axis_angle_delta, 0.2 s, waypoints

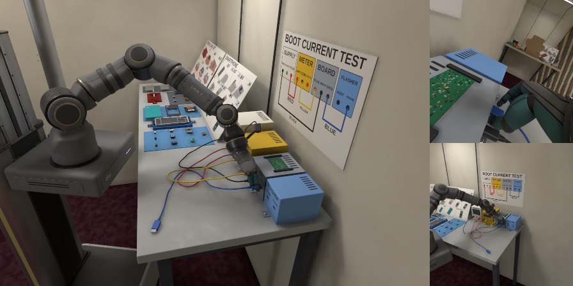R 622 -31 50, 34 5 -94, 20 -98 2, 13, tips 13 21 104, 13 57 106, 6 38 54. Base. Camera 566 -667 541, -9 87 -49, 99 11 2

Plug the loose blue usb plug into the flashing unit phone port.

position: 0.0 0.0 0.0; gripper: 1.5; thumb: 0.0 -0.1 0.1; index: 0.0 0.1 -0.1; middle: 0.0 0.0 0.5
base: 0.0 0.0 0.0
